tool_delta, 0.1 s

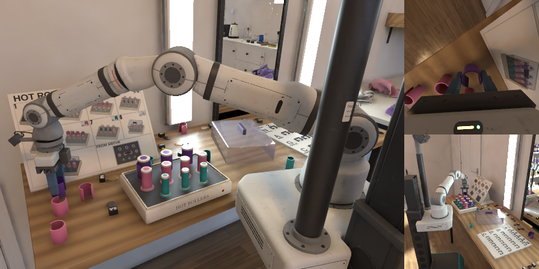R -401 490 697, -1 100 0, -12 -1 99, 44. Base. Camera 533, 1 41 91, 100 -3 0

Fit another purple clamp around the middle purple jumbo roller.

R489502460500500511490
